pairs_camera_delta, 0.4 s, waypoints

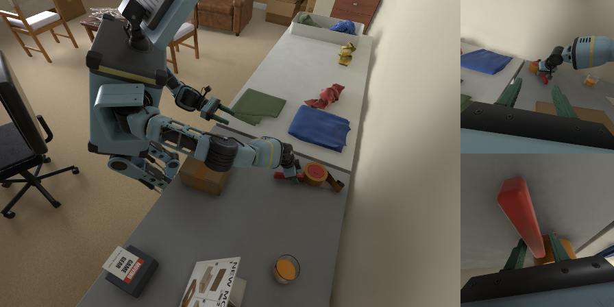R 308 112 1052, 47 60 65, 10 -77 63, 44. L -4 -164 1028, 90 44 -7, -39 70 -60, 60. Base. Camera 905, 3 -63 -78

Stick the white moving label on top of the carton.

R: position x=-5 y=-6 z=-7 rotation rx=+0.1 ry=+0.2 rz=-0.2 grip=+5 | L: position x=+0 y=+0 z=+0 | base forward=+0 left=+0 turn_left=+0.0
